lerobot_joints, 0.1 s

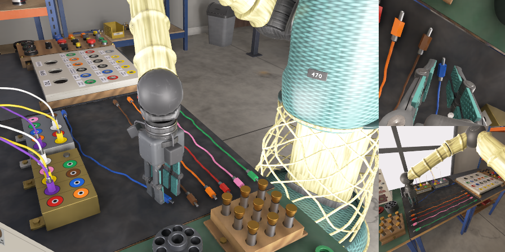R joints 122 23 44 96 -60 -58 -29, 787 -88 35, 1 0 -100, 99 -16 1, 31. Torso joints 475. Base. Camera 1183 324 531, -66 -56 -51, -65 76 0
{"j1.pos": 122.1, "j2.pos": 22.6, "j3.pos": 43.5, "j4.pos": 95.7, "j5.pos": -59.5, "j6.pos": -58.4, "j7.pos": -28.6, "grip.pos": 28, "t1.pos": 474.9, "forward.pos": 0.0, "left.pos": 0.0, "turn_left.pos": 0.0}

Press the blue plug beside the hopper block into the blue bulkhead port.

{"j1.pos": 124.8, "j2.pos": 24.6, "j3.pos": 44.1, "j4.pos": 96.8, "j5.pos": -58.5, "j6.pos": -60.8, "j7.pos": -29.6, "grip.pos": 28, "t1.pos": 474.1, "forward.pos": 0.0, "left.pos": 0.0, "turn_left.pos": 0.0}
